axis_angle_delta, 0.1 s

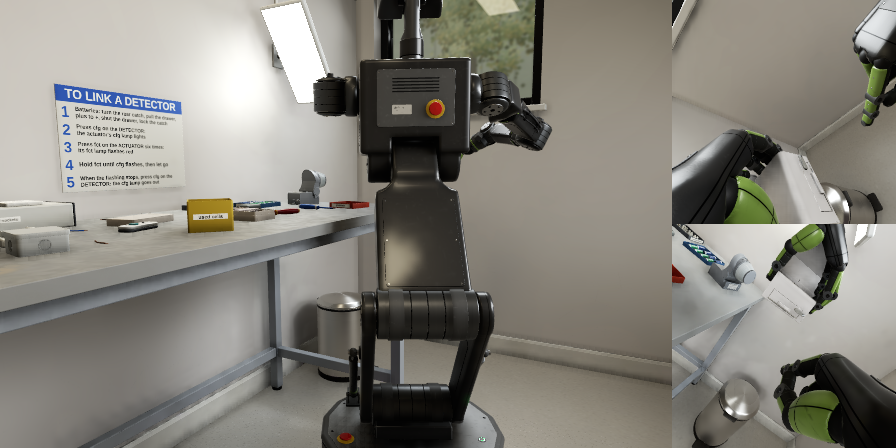R 608 -223 961, 12 27 -96, 41 86 29, 0, tips 33 78 95, 28 106 124, 6 40 64, -10 37 59, -22 38 55. L 617 -42 1049, 8 19 -98, -94 35 -1, 75, tips 16 -3 125, 22 -92 125, 5 -93 126, -12 -92 122, -29 -92 108. Base. Camera -1291 162 988, 99 3 -12, 3 -100 -1

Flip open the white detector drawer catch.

right position: -0.1 0.0 -3.1; rotation: -0.44 -0.90 -0.04 0.2; thumb: 0.0 0.0 0.0; index: 0.1 0.4 -0.2; middle: 0.0 0.0 0.0; ring: 0.0 0.0 0.0; little: 0.0 0.0 0.1
left position: 0.0 -2.8 0.2; rotation: 0.25 -0.05 -0.97 4.7; gripper: 6.0; thumb: 0.0 -4.6 -0.8; index: -0.1 2.7 -0.1; middle: 0.0 1.4 -0.2; ring: 0.0 0.6 0.0; little: -0.1 0.0 0.0
base: 0.0 0.0 0.0
